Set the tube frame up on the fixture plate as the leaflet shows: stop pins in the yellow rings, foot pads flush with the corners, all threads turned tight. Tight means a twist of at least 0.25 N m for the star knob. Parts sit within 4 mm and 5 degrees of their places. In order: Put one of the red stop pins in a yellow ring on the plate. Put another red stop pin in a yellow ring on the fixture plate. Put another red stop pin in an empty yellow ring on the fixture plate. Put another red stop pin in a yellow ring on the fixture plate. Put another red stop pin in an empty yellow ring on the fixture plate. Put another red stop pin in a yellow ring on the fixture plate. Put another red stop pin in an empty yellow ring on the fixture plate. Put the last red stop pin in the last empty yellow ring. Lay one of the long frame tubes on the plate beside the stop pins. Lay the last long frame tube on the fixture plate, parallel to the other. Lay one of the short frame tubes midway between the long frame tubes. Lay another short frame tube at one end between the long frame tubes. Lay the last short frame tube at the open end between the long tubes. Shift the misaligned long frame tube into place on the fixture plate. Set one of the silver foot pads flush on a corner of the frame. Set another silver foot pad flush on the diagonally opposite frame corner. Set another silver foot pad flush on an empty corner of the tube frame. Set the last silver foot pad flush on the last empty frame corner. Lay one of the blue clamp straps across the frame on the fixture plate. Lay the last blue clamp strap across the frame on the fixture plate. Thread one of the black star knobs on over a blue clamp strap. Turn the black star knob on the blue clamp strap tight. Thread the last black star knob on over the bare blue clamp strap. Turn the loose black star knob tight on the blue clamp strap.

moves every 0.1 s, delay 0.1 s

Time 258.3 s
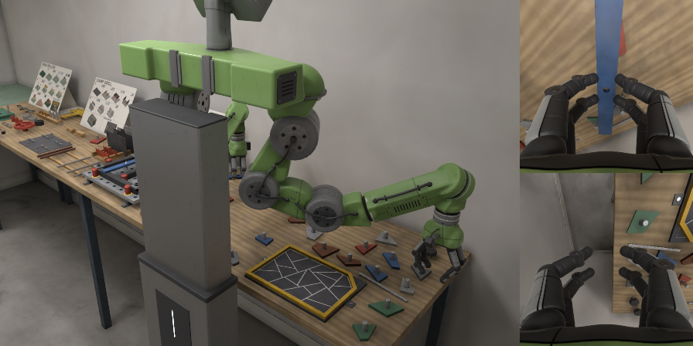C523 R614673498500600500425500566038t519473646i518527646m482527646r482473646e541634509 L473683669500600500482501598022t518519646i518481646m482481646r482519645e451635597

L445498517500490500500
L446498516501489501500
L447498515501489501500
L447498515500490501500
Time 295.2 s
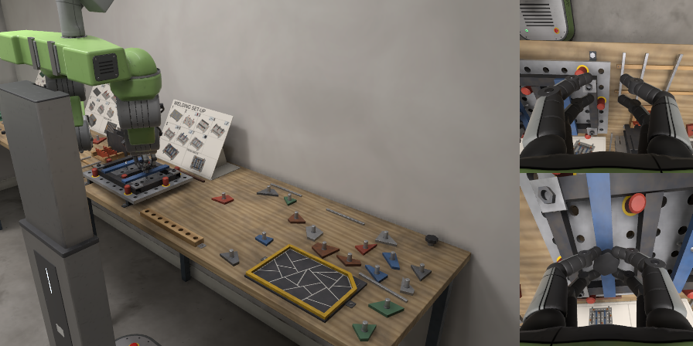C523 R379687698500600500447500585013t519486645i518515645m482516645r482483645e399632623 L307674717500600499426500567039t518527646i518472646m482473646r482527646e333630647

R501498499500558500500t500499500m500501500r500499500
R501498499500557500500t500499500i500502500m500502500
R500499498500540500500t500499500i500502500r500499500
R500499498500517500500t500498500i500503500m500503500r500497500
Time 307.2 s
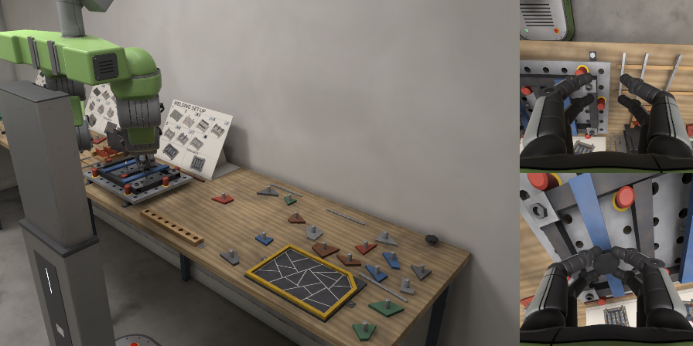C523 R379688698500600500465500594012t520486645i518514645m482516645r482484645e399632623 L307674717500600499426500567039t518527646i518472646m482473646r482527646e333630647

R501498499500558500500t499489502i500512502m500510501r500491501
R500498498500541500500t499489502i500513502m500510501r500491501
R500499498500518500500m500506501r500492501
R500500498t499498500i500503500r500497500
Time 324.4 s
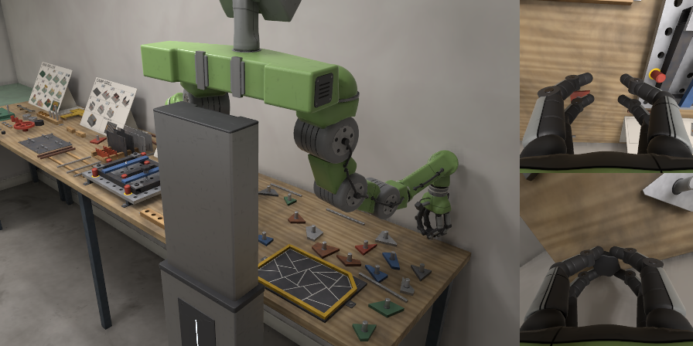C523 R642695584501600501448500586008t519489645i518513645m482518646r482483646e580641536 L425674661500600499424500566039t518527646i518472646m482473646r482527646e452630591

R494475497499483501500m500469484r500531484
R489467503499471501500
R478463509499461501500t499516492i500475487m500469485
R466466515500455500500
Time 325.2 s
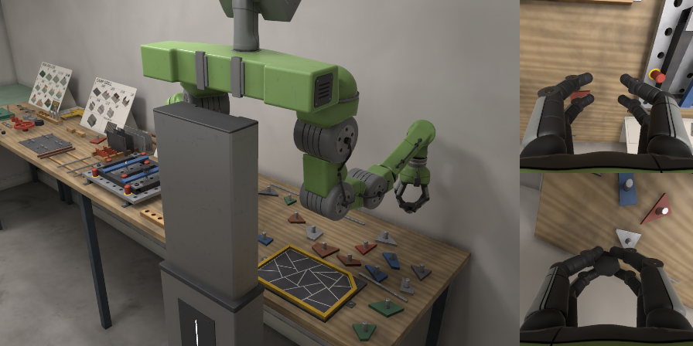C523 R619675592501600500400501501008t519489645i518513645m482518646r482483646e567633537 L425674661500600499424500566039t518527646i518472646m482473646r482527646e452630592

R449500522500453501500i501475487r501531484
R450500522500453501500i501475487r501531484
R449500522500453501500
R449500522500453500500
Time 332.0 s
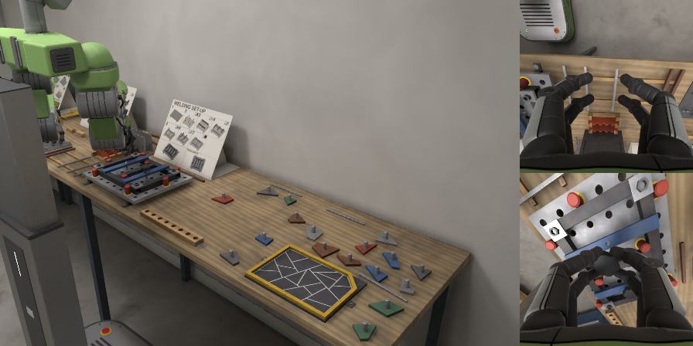C523 R350675721500600500591500542009t519488646i518513646m482518646r482483646e368613645 L268674738500600499424500565039t518527646i518472646m482473646r482527646e296630668

Ri503480491m503473487r503528486
Ri503481491m503473487r503528486
Ri503481491m503473487r503528486
Ri503481491m503473487r503528486
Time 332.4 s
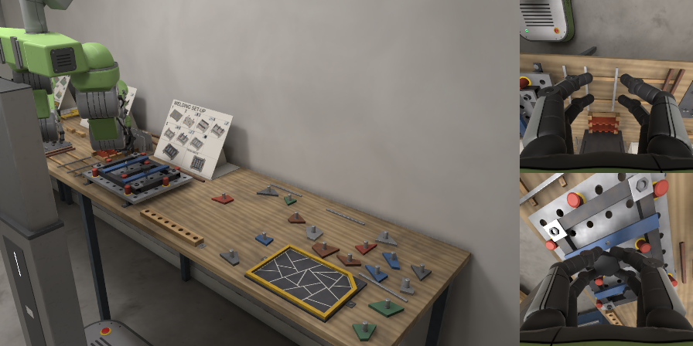C523 R351675721500600500591500542009t519488646i518513646m482518646r482483646e368613645 L269674738500600500424500565039t518527646i518472646m482473646r482527646e296630668

Ri503480491m503473487r503528486
Ri503480491m503473487r503528486
Ri503480491m503473487r503528486
Ri503481491m503473487r503528486
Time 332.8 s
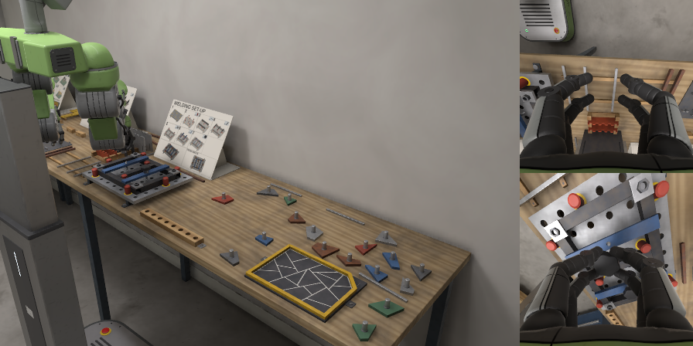C523 R350675721500600500591500542009t519488646i518513646m482518646r482483646e368613645 L268674738500600499424500565039t518527646i518472646m482473646r482527646e296630668

Ri503481491m503473487r503528486
R501504501i503481491m503473487r503528486
R501510504i503480491m503473487r503528486e499508507 Le499499501
R501514504i503480491m503473487r503528486
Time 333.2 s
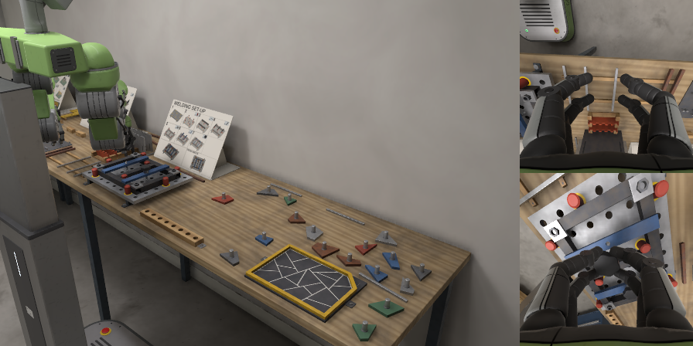C523 R351676721500600500591500542009t519488646i518513646m482518646r482483646e368615646 L268674738500600500424500565039t518527646i518472646m482473646r482527646e296630668

R501516502t498513494i503481491m503473487r503528486
R501513500i503481491m503473487r503528486
R501512497i503481491m503473487r503528486
R500507497i503480491m503472487r503528486
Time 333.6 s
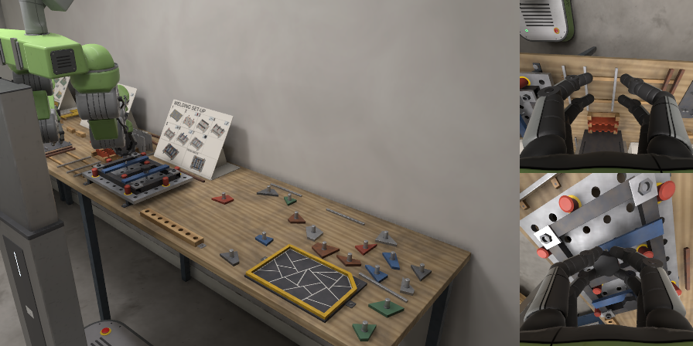C523 R351683723500600500591500542009t518488646i518513646m482518646r482483646e368618647 L268674738500600499424500565039t518527646i518472646m482473646r482527646e296630668

R500503498i503480491m503472487r503528486
Ri503480491m503472487r503528486
Ri503481491m503472487r503528486
Ri503481491m503472487r503528486
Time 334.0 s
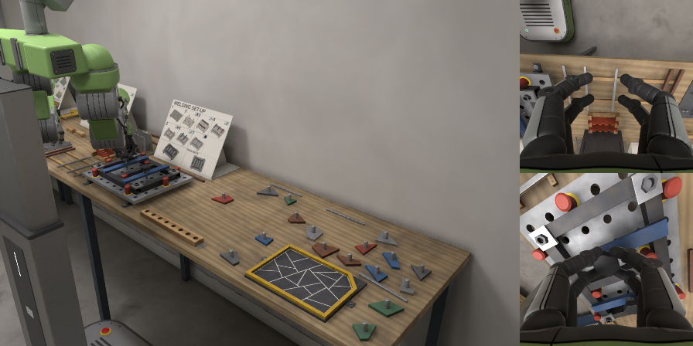C523 R351684723500600500591500542009t518488646i518513646m482518646r482483646e368618647 L268674738500600499424500565039t518527646i518472646m482473646r482527646e296630668

Ri503481491m503472487r503528486
Ri503481491m503472487r503528486
Ri503481491m503472487r503528486
Ri503481491m503472487r503528486
Ri503481491m503472487r503528486
R501498497i503481491m503472487r503528486
Ri503481491m503472487r503528486
R500499498i503481491m503472487r503528486
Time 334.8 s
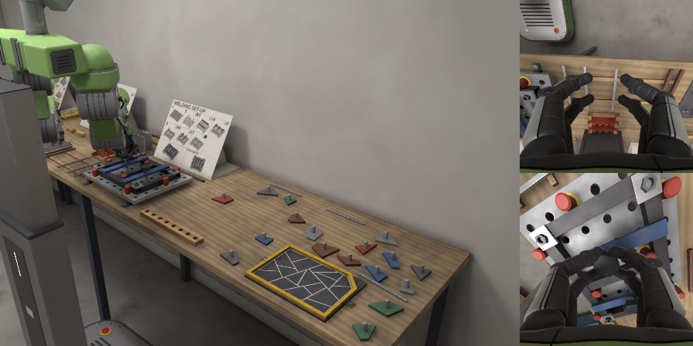C523 R351684722500600500591500542009t518488646i518513646m482518646r482483646e368619646 L268674738500600499424500565039t518527646i518472646m482473646r482527646e296630668

Ri503481491m503472487r503528486
R500499499i503481491m503472487r503528486
R501500499i503481491m503472487r503528486
R501501499499501500500i503481491m503472487r503528486
R501503499i503481491m503472487r503528486
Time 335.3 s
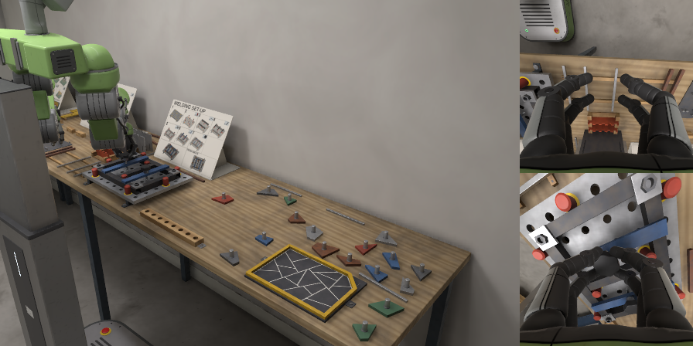C523 R351685723500600500591500542009t518488646i518513646m482518646r482483646e368618647 L268674738500600499424500565039t518527646i518472646m482473646r482527646e296630668

R501505499500500500500i503481491m503472487r503528486
R500506498i503481491m503472487r503528486
R500505498i503481491m503472487r503528486
R500504498i503480491m503472487r503528486
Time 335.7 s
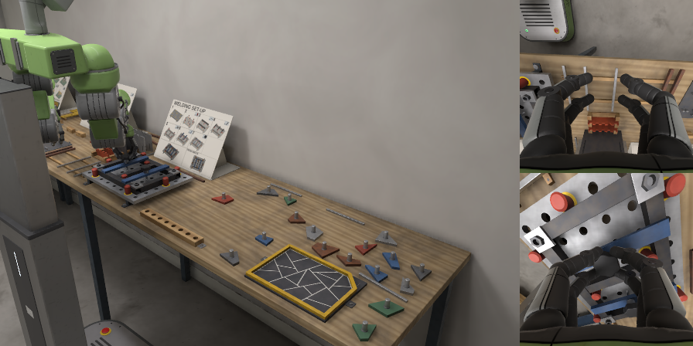C523 R351686723500600500591500541009t518488646i518513646m482518646r482483646e368619648 L268674738500600499424500565039t518527646i518472646m482473646r482527646e296630668

Ri503480490m503472486r503528485
Ri503480490m503471486r503529485
Ri503479490m503471486r503529485
R500503498t499514494i503478489m503470485r503530485
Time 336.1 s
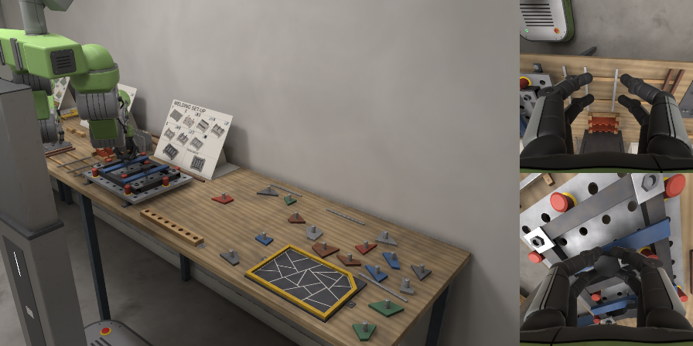C523 R351686723500600500591500541009t518488645i518513646m482518646r482483646e368619648 L268674738500600499424500565039t518527646i518472646m482473646r482527646e296630668

R500499498i503478489m503470485r503530485
R500496498i503478489m503470485r503530485
R500495498i503478490m503470486r503529485
R500495498i503479490m503470486r503529485
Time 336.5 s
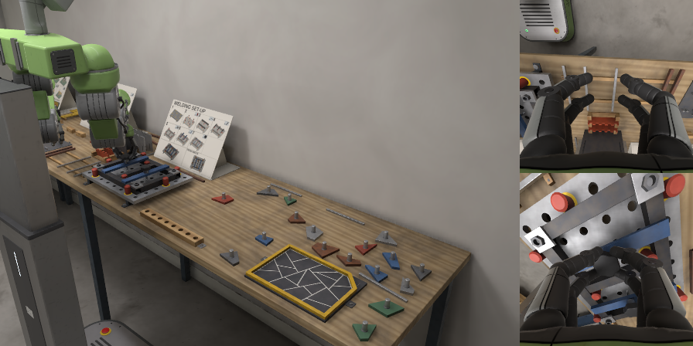C523 R351686723500600499591500541009t519488646i518513646m482518646r482483646e368618648 L268674738500600499424500565039t518527646i518472646m482473646r482527646e296630668

Ri503479490m503471486r503529485
Rt498513494i503479490m503471486r503529486
Ri503479490m503471486r503529486
Ri503479490m503471486r503528486
Ri503479490m503471486r503528486
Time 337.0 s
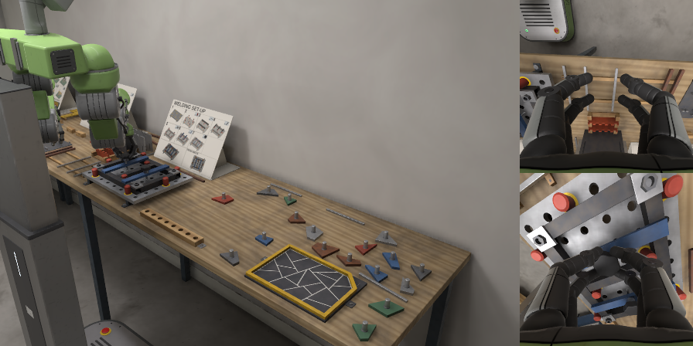C523 R351685723500600499591500541009t518488646i518513646m482518646r482483646e368618647 L268674738500600499424500565039t518527646i518472646m482473646r482527646e296630668

R499500497i503479490m503471486r503529486
R499501496i503479490m503471486r503529486
R499502497i503479490m503471486r503529486
R500503498i503479490m503471486r503529485
R500505498i503479490m503471486r503528486
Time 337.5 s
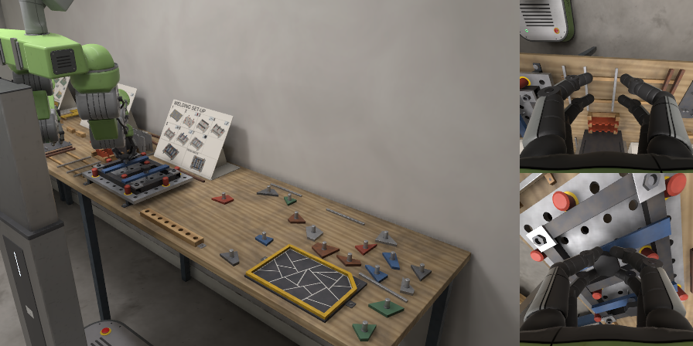C523 R351686722500600499591500541009t518488646i518513646m482518646r482483646e368619647 L268674738500600499424500565039t518527646i518472646m482473646r482527646e296630668

R500505498i503479490m503471486r503529486
R500505498i503479490m503471486r503529486
Ri503479490m503471486r503529485
Ri503479490m503471486r503529485
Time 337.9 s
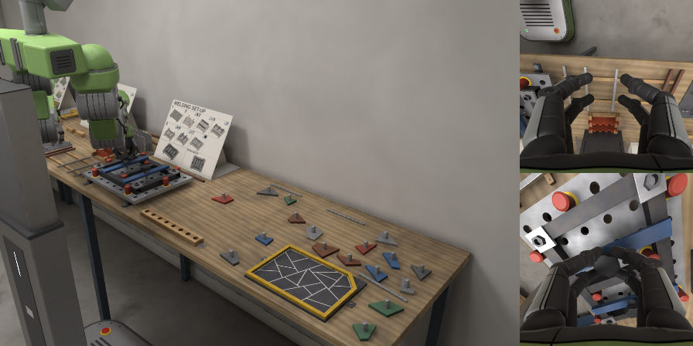C523 R351686722500600500591500541009t518488646i518513645m482518646r482483646e367619647 L268674737500600500424500565039t518527646i518472646m482473646r482527646e296630668

Ri503479490m503471486r503529485
R500504498i503479490m503470486r503529485
R500500498i503479490m503470486r503529485
R500497498i503479490m503470486r503529485
R500496498i503479490m503470486r503529485
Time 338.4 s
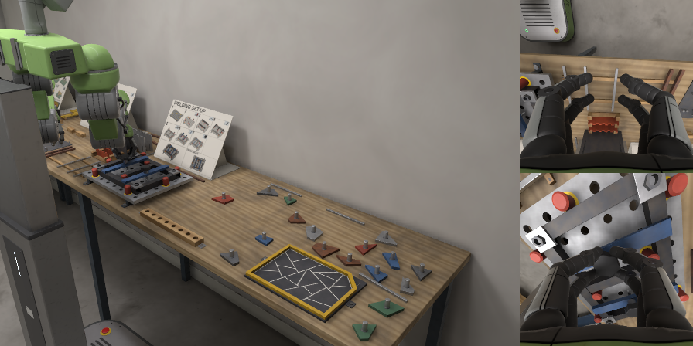C523 R351686722500600499591500541009t518488646i518513646m482518646r482483646e367619647 L268674738500600499424500565039t518527646i518472646m482473646r482527646e296630668

Ri503479490m503470486r503529485
Ri503479490m503470486r503529486
R501498498i503479490m503471486r503529486
Ri503479490m503471486r503529486
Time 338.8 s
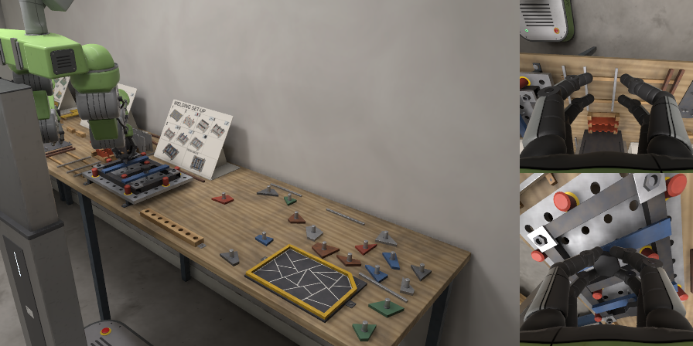C523 R351686722500600499591500541009t518488646i518513646m482518646r482483646e367619647 L268674738500600500424500565039t518527646i518472646m482473646r482527646e296630668

Ri503479490m503471486r503529485
Ri503479490m503471486r503529485
Ri503479490m503471486r503529486
R500499499501500500500i503479490m503471486r503529486
R501500500i503479490m503471486r503529486
R501501500i503479490m503471486r503529486
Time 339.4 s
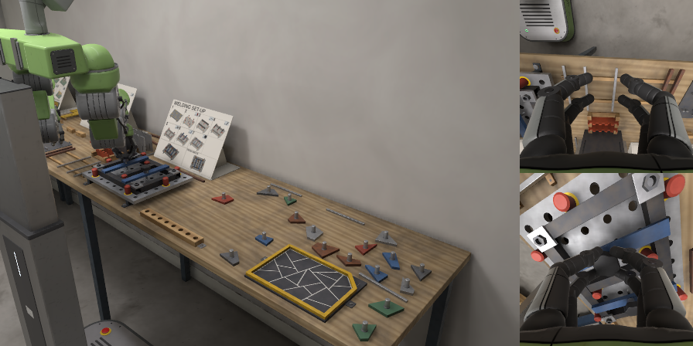C523 R351686723500600500591500541009t518488646i518513646m482518646r482483646e368619647 L268674738500600499424500565039t518527646i518472646m482473646r482527646e296630668

R501502499i503479490m503471486r503529486
R500503498i503479490m503471486r503529486
R500503498i503479490m503471486r503529486
Ri503479490m503471486r503529486
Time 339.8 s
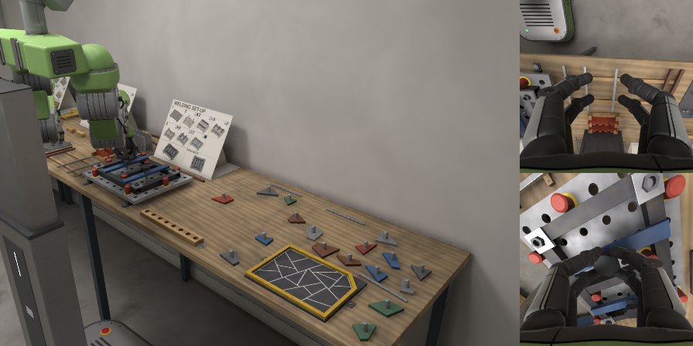C523 R351687723500600500591500541009t518488646i518513646m482518646r482483646e368619647 L268674738500600499424500565039t518527646i518472646m482473646r482527646e296630668

Ri503479490m503471486r503529486
Ri503479490m503471486r503529485
Ri503479490m503472486r503529485
Ri503480491m503472487r503528486
R501500498501516500500t499512495i503483492m503475489r503526488
R501500498501539500500t499511496i503484493m503476490r503524489
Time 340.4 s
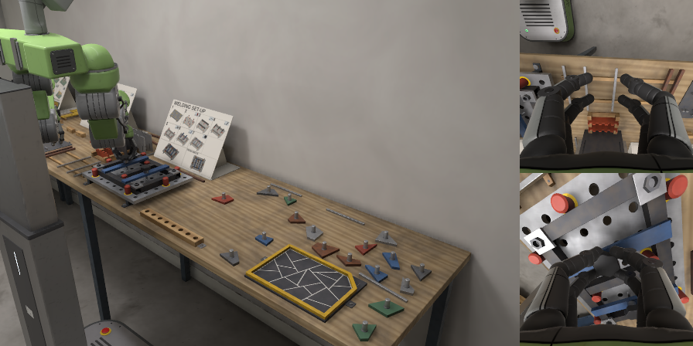C523 R351687723500600500592500539009t518487646i518513646m482517646r482483646e368620647 L268674738500600499424500565039t518527646i518472646m482473646r482527646e296630668

R501500498500553500500t499510496i503486494m503477491r503523490
R501500498500557501500i503487494m503479491r503522490
R501501498500558500500t499509496i503488495m503480492r503521491
R501500498500558500500i503488495m503480492r503520491
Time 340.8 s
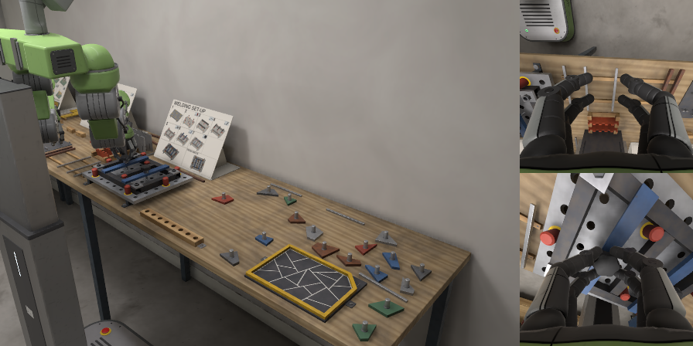C523 R351687723500600500593500463010t519487646i518513646m482518646r482483646e368623647 L268674738500600499424500565039t518527646i518472646m482473646r482527646e296630668

R500500498500557500500t499508496i503489495m503481492r503520491
R500500498501557500500i503489495m503481492r503520491
R500500498501557500500i503488495m503480492r503520492
R500500498500557500500t499510496i503485494m503478491r503522490
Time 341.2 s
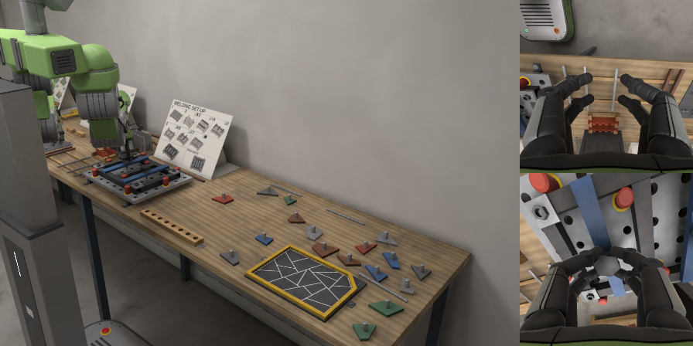C523 R351687723500600500534500406010t519487646i518513646m482518646r482483646e368627647 L268674738500600499424500565039t518527646i518472646m482473646r482527646e296630668

R499500499500557500500t499512495i503483492m503476489r503524489
R499500499500557500500i503483492m503475489r503524489
R499500499500557500500i503483492m503476489r503524489
R499500500500558500500i503483493m503476490r503524490
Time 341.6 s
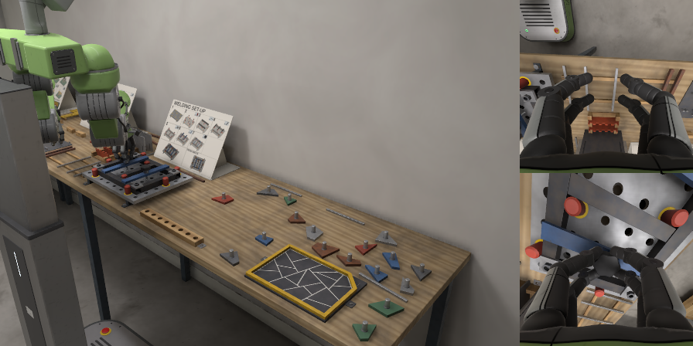C523 R351687723500600500452500412010t519488646i518513646m482518646r482483646e368629647 L268674738500600500424500565039t518527646i518472646m482473646r482527646e296630668

R499500500500557500500t499511496i503484493m503476490r503523490
R499500500501557500500i503483493m503476490r503523490
R500500501501557500500i503484493m503477491r503523490
R500500501500557500500t498510495i503485493m503478490r503522490
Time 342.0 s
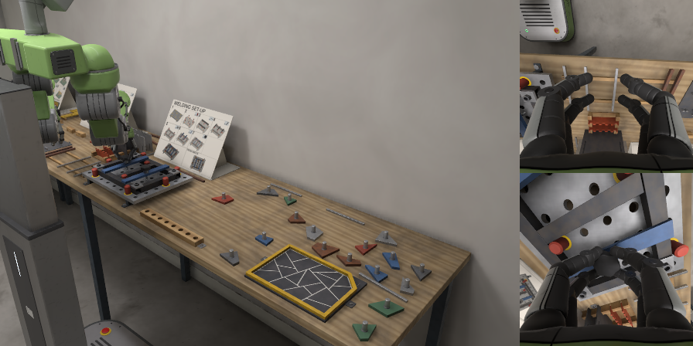C523 R351687722500600501402500479010t519488646i518513646m482518646r482483646e368631647 L268674737500600500424500565039t518527646i518472646m482473646r482527646e296630668

R500499501500557500500t498509496i503485494m503478492r503522491
R500499501500557500500i503486494m503479492r503521491
R501499501500557500500t499510496i503486494m503478492r503522491
R501498501500557500500i503486494m503478491r503522490
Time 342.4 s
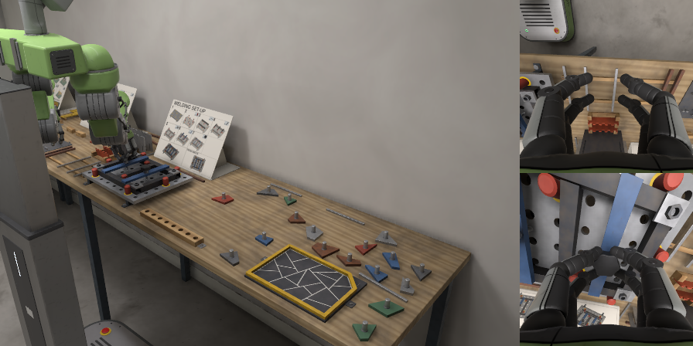C523 R351687722500600500420500559010t518487646i518513646m482518646r482483646e367632647 L268674738500600500424500565039t518527646i518472646m482473646r482527646e296630668

R502498501501557500500i503486494m503478491r503522491
R502497501501557500500i503486494m503479491r503522491
R502497500501558500500i503486494m503479491r503522490
R502497500500557500500i504486494m503479492r503521491
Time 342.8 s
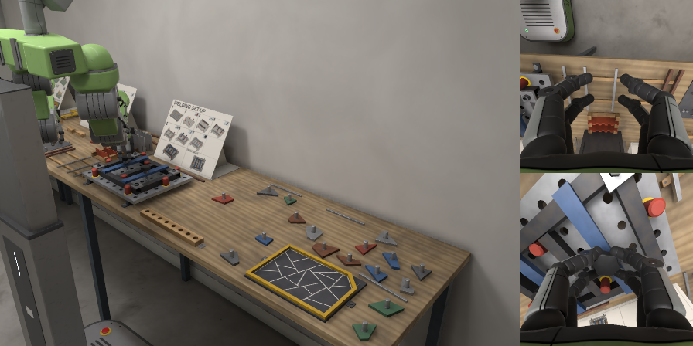C523 R351687723500600500491500600010t519487646i518513646m482518646r482483646e367633647 L268674738500600499424500565039t518527646i518472646m482473646r482527646e296630668

R502497500500540501500i504487494m503479492r503521491
R502497499501518500500i504487495m503479492r503521491
Ri504487495m503480492r503521491
R502497499501500500500t498509496i504487494m504480492r503521491
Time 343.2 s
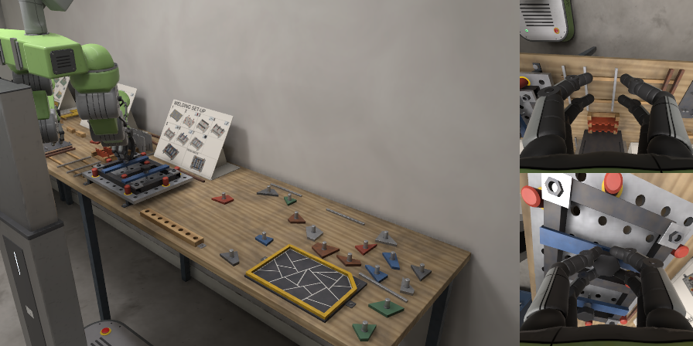C523 R351687723500600500538500593010t519487646i518513646m482518646r482483646e367633647 L268674738500600499424500565039t518527646i518472646m482473646r482527646e296630668

Ri503488495m503482493r503519492
Rt499504498i502495498m502491497r502509497
Rt501500500i500501500m500500501r500500501
R502498499t500499500m500501500r500499500
R502499499t500498500i500502500m500501500r500499500
